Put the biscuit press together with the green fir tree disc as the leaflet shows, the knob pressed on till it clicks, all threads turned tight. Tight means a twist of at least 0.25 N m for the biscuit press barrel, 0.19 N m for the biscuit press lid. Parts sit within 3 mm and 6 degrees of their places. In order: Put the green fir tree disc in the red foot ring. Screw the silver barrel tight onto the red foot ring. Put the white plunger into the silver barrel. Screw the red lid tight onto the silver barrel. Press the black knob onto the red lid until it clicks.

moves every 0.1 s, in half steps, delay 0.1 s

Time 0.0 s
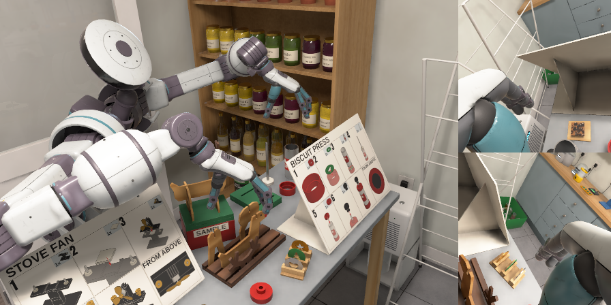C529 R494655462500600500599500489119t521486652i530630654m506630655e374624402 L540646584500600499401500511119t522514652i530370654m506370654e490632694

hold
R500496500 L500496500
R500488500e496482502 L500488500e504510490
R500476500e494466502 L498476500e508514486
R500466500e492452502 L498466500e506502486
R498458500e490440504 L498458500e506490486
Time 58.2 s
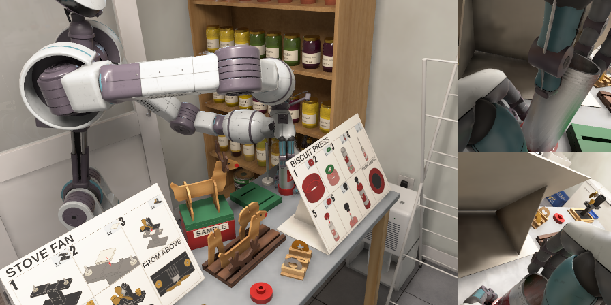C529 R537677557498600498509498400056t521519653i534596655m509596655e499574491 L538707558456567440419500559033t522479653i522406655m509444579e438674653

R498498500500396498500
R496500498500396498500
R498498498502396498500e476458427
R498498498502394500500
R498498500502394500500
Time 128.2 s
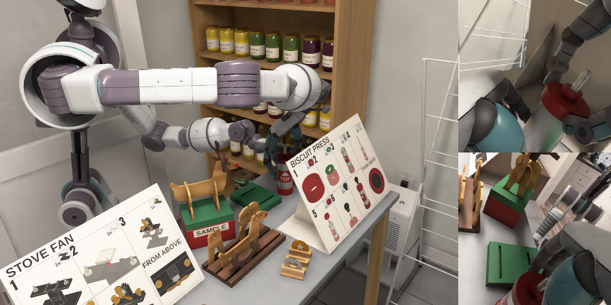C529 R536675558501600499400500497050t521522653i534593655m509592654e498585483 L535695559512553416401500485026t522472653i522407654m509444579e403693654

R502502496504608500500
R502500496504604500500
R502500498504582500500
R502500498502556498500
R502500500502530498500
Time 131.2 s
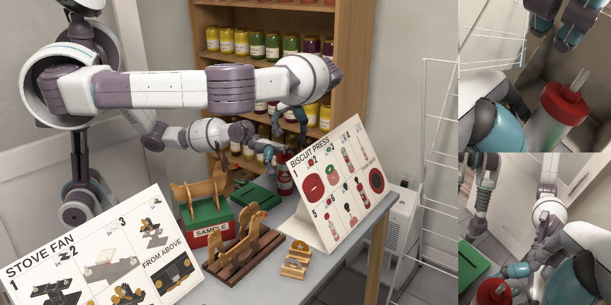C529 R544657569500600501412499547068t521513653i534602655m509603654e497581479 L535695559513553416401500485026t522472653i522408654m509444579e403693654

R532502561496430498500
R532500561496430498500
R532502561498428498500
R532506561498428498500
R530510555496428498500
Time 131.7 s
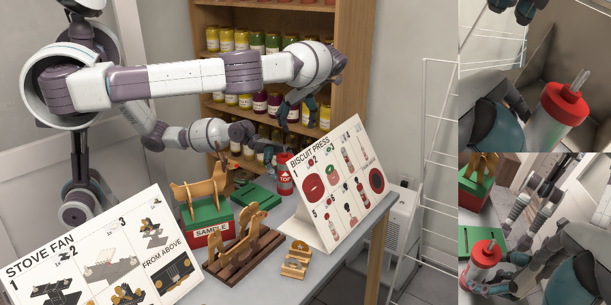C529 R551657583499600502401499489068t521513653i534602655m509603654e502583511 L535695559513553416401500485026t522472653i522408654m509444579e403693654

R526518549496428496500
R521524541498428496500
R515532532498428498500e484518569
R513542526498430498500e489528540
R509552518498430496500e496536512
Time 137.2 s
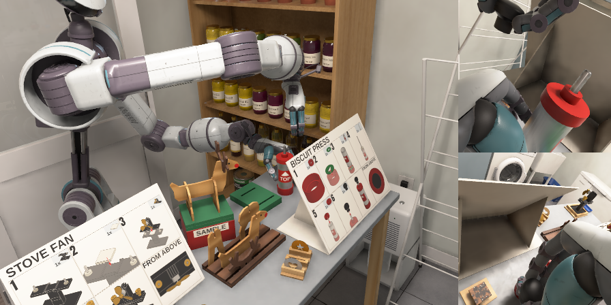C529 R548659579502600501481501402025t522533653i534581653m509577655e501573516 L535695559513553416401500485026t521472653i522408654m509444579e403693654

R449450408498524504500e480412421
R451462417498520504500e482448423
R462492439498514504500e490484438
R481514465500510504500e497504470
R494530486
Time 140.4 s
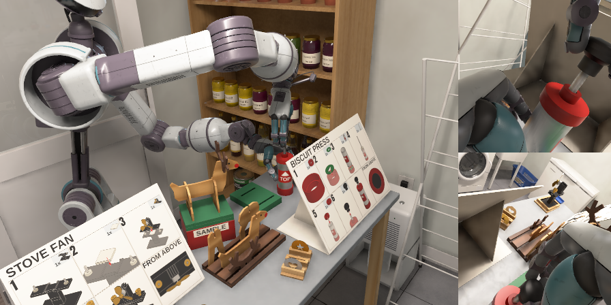C529 R534658559498600498463498407026t522532653i534581653m510577655e498561495 L535695559513553416401500485026t521472653i522408654m509444579e403693654

R498504500t501529491i499492498m498481491
R500506500t501531490i499491498
R500506500t502534488i498489497m498479489
Rt502536487i498488497m498478489
hold
R500506498
hold
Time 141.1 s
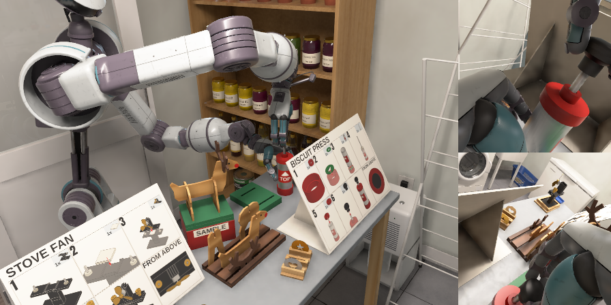C529 R533658559499600498463498407025t522533653i533581653m510576655e498561495 L535695559513553416401500485026t521472653i522408654m509444579e403693654

R504500496
R508496494
R506496494
Rt501530490i499491497m498481490
R500498500t500524493i499493498m498483492
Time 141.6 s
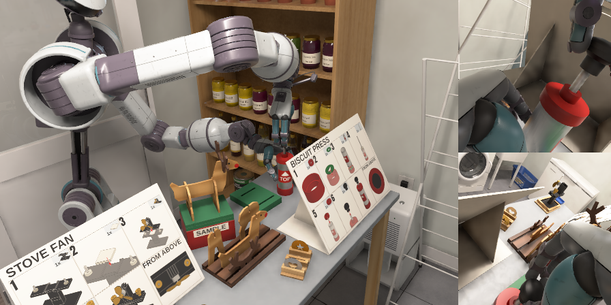C529 R534657558498600498463498407025t522533653i533581654m509576655e498561495 L535695559513553416401500485026t521472653i522408654m509444579e403693654

hold
hold
hold
R502500500
R504498502
hold
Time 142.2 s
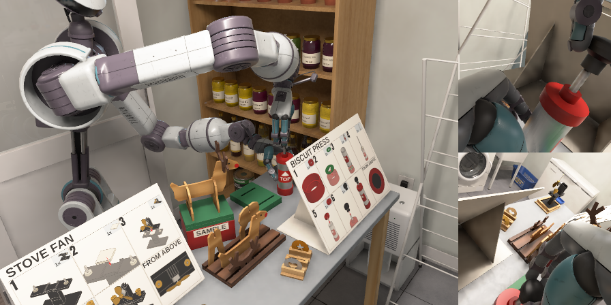C529 R535657558498600498463498407025t522533653i533581653m508576654e498561495 L535695559513553416401500485026t521472653i522408654m509444579e403693654

hold
hold
R500502498
hold
R500504500
R500504502
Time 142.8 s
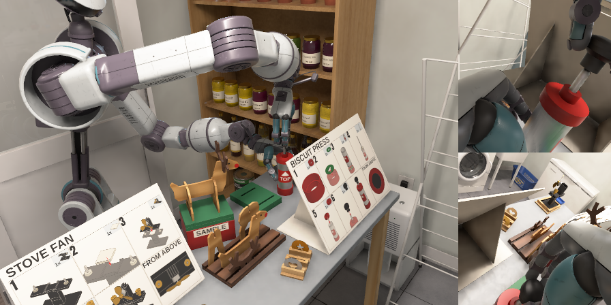C529 R535657558498600498463498407025t522533653i533581653m508576654e498561495 L535695559513553416401500485026t521472653i522408654m509444579e403693654

R498504500
R496502498
R498502496t499525493
R502500496
R504500500
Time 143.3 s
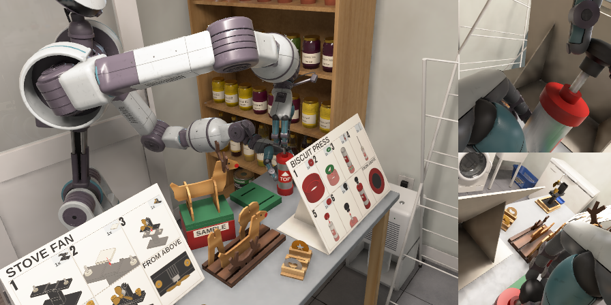C529 R535658558498600498463498407025t522533653i533581653m508576654e498561494 L535695559513553416401500485026t521472653i522408654m509444579e403693654

hold
R500502504
R498500504
R498500502
R500502498
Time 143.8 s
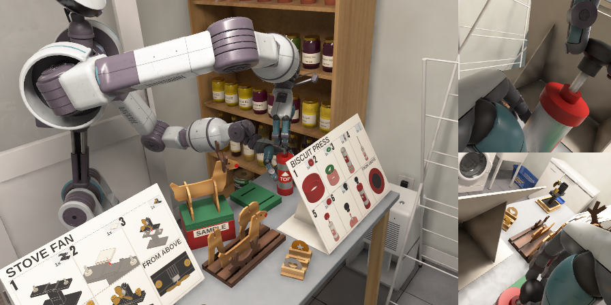C529 R535658558498600498463498407025t521532653i533581653m508576654e498561495 L535695559513553416401500485026t521472653i522408654m509444579e403693654

R500504498
R500504498
R500502500
hold
hold
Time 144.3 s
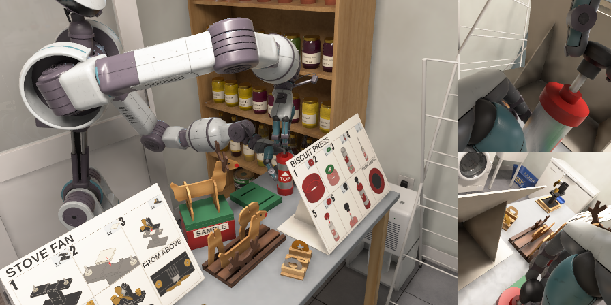C529 R535659558498600498463498407025t521532653i533581653m508576654e498562495 L535695559513553416401500485026t521472653i522408654m509444579e403693654

R500506500
R500512500
R500516500
R500514500
R498516500
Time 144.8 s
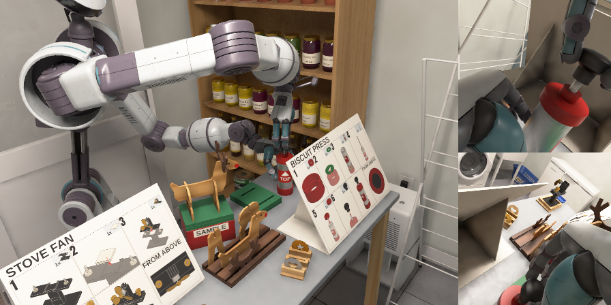C529 R535661558498600498463498407025t521532653i533581653m508576654e498563495 L535695559513553416401500485026t521472653i522408654m509444579e403693654

R498522500t500528491i499491497m500482491
R500526500t501532490i499489497m500480491
R500528500t504537486i498487496m500481491
R500528498m499481492
R502528498
R502528498
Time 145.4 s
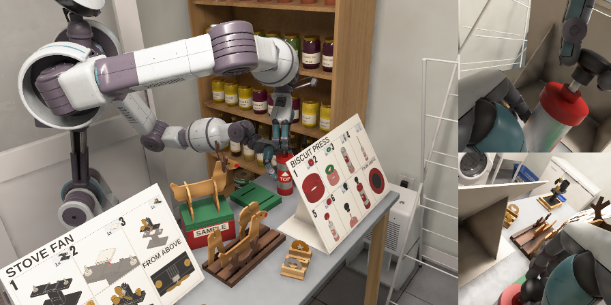C529 R535662558499600498463498407025t522533652i533581653m510576654e498564495 L535695559513553416401500485026t521472653i521407655m509444579e403693654

hold
R502524498
R502512498
R504474500t503521493i498484496m499492498
R500462500t503522493
R496468500500500500500t502516495i499486497m499495499e494476500
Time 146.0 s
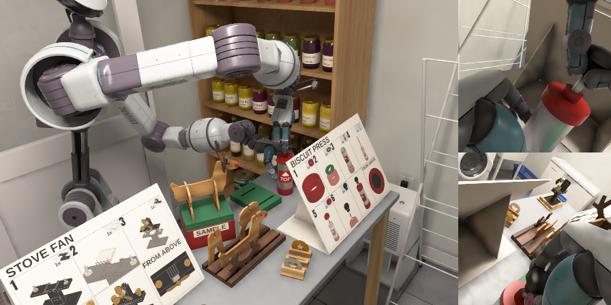C529 R535662558498600498463498407005t522546650i533579653m509565651e498563495 L535695559513553416401500485026t522472653i522407655m509444579e403693654

R498470500t502514495i499488496m500496498
R500472500m500496498
R500486500t502517494i498485495m500493498
hold
hold
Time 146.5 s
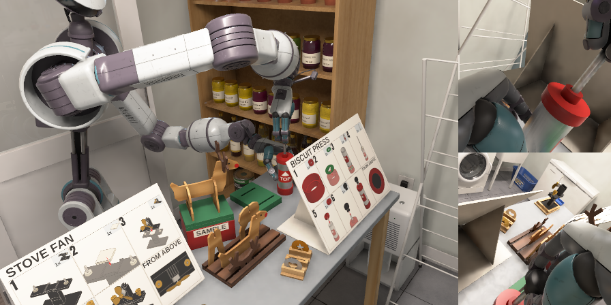C529 R535655558499600498463497407006t522545650i534579653m509564652e497560495 L535695559513553416401500485026t521472653i522407655m509444579e403693654

hold
R500514500
R500526500
R500532500m499495498
R500528500
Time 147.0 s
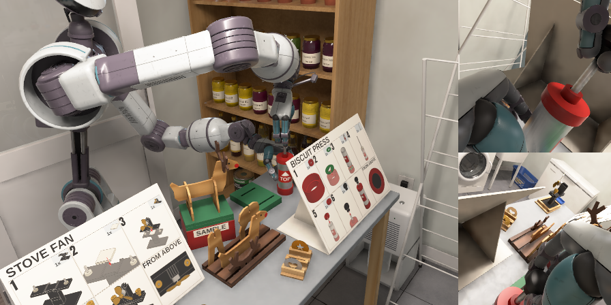C529 R535659558498600498463497407006t522545651i534578653m509564652e498561495 L535695559513553416401500485026t521472653i522407655m509444579e403693654

R500518500
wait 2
R500502498t501514496i498489497m500497499 Lt502478495i503522496
Rt500505499i499496499m500499500 Lt501492499i501508499
Rt500499500i500501500m500501500 Lt500501500i500499500
R500500500500502500500 L500502500500500498500
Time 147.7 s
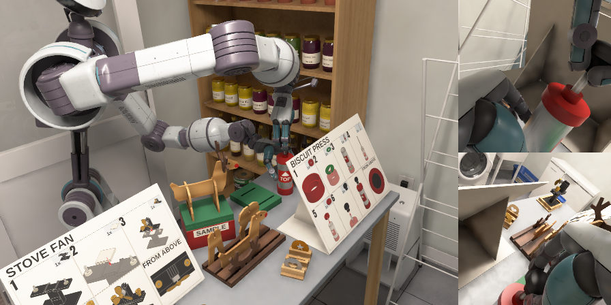C529 R535662558498600498463498407007t522544651i534579654m508564653e498563495 L535694559513553416401500485028t521473653i521406655m509444579e403693654

Rt500499500i500501500 Li500499500
R500498500m500501500 Lt500501500
R500484500t500498500i500503500m500504500 L500500500500502500500t500503500i500498500
R500466500t500492500i500508500m500512500 L500498502t500509500i500494500m500501504
R500444500t500484501i500513500m500521501 L498492512t500513500i500489500m500501508
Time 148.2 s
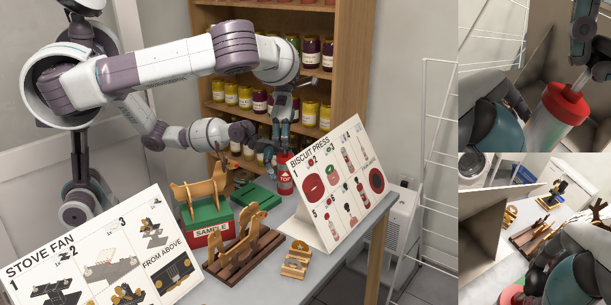C529 R535660558498600498463498407012t521541651i534582654m508567652e498563495 L535694559512553416401501486031t521476653i521404655m509444579e403693655

R500430500t500479502i500514501m501522502 L495484526t500513500i500489500m500502509
R498428502t500477501i500513501m501519502e488458496 L491472544t500511500i500490500m500500509
R498436502t500486501i500512501m501514501e486448504 L490466556i500495500m500500506
R500454500t500491500i500511500m500512500e488452510 L492466558i500499500
R500472500i500509500m500509500e490464510 L494470552m500500502
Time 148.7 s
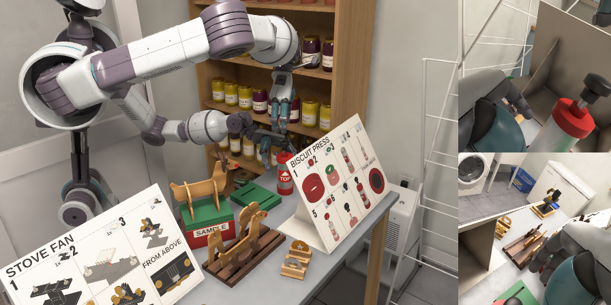C529 R535641558499600498463498407066t521514653i534604655m509597655e495550494 L533687571513553416401501486054t521492653i521390655m509446592e401689665

R502486500i500504500m500506500e494480508 L497476536
L499484522i500501500
Ri500498500 L498496510500500500500
Ri500497500 L500498504
Ri500497500
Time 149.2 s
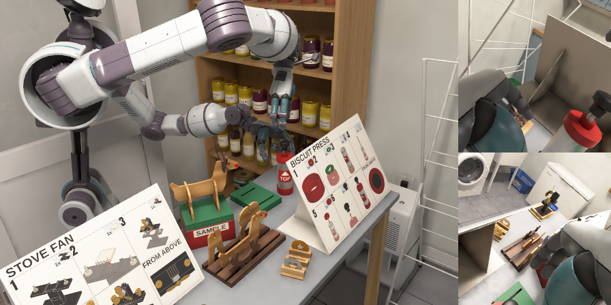C529 R535640558498600498463497407072t521512653i534607655m509603655e494547495 L532684577513553416401501486053t521493653i521392655m509446593e400687670

Ri500497500
hold
hold
hold
hold
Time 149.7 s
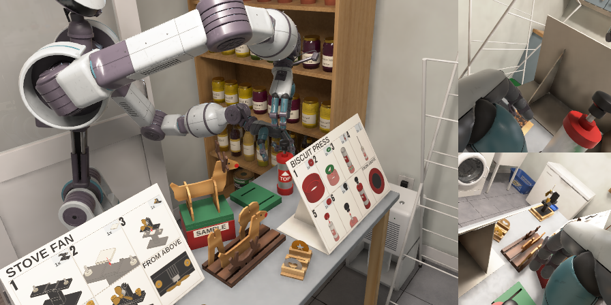C529 R535639558498600498463497407071t521512653i534604655m509603655e494547495 L532683577513553416401502486053t521493653i521392655m509446593e400687670

hold
hold
hold
hold
hold
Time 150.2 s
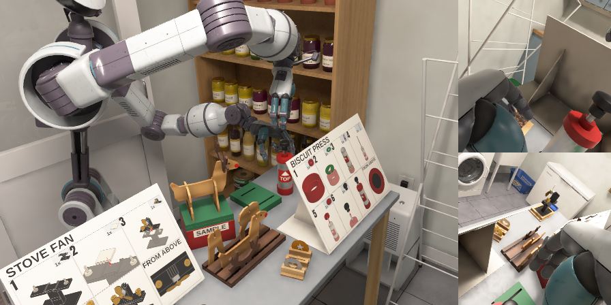C529 R535639558498600498463497407071t521512653i534604655m509603655e494547495 L532683577513553416401502486053t521493653i521392655m509446593e400687670

done
